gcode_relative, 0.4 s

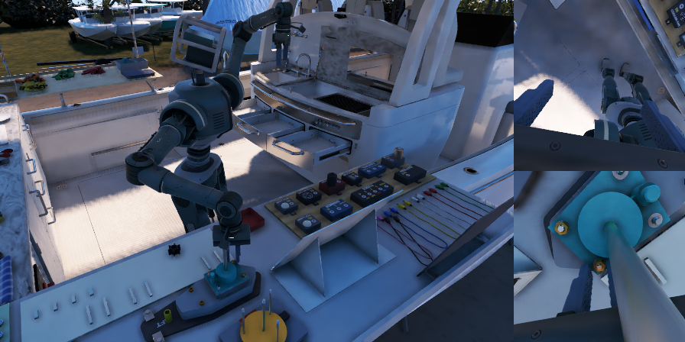R 378 -553 97, 0 0 -100, -92 -39 0, 20. L 312 276 536, 0 0 -100, 0 -100 0, 110. Base. Camera 689 -1257 865, -27 82 -51, 95 31 0

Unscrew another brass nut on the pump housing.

T1 G91 G1 X0.0 Y-0.4 Z-7.1 A0.0 B0.1 C-23.2 S19.2
